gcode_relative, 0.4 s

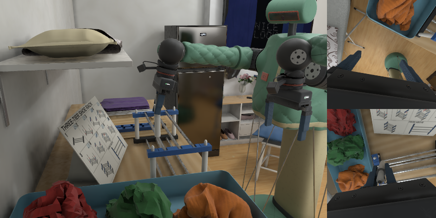R 833 281 305, 24 -1 -97, -5 -100 0, 20. L 529 563 305, 0 0 -100, 13 -99 0, 110. Base. Camera 1060 1152 590, -27 -92 -30, -96 28 -1

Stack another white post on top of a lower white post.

T1 G91 G1 X0.0 Y3.0 Z1.5 A0.0 B0.0 C0.0 S0.0
T2 G91 G1 X0.1 Y-0.9 Z0.4
